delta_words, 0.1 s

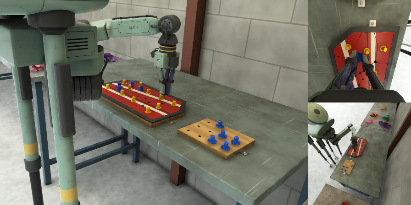R 61 350 1017, 0 100 0, -76 0 -65, 11. Base. Camera 446, 2 37 93, 100 -6 0

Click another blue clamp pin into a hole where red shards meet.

R left 37 up 1 away 45 tipaway 0 close 11 B500500500
